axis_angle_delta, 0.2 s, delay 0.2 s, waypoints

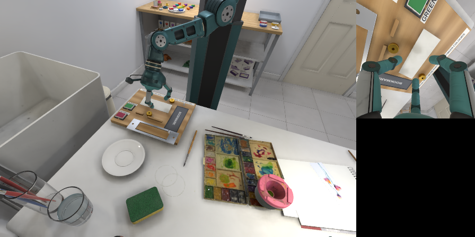R 207 -363 72, -15 7 -99, -84 52 17, 68, tips 0 -42 152, 37 21 152, -36 21 152. Base. Camera 780 -392 539, -67 16 -72, 18 98 5

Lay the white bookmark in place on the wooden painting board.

position: -1.8 0.3 -0.1; rotation: 0.60 0.80 0.00 3.9; thumb: 0.0 0.0 0.0; index: 0.0 0.0 0.0; middle: 0.0 0.0 0.0
